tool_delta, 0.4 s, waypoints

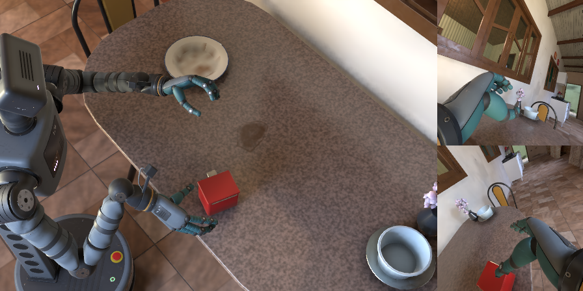R -18 1396 703, 71 51 49, 52 10 -85, 96, tips 15 -12 123, 21 106 124, 4 106 125, -13 107 122, -28 104 102. L -15 1339 989, 64 20 -74, -65 64 -40, 49, tips 16 -19 124, 21 -81 126, 4 -84 125, -12 -85 122, -28 -87 109. Camera 1598, 2 84 54, 100 -2 0

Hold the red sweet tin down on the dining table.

R442450528492481501500 L446559539474495520511t499509500i500497500r500500500l500500500
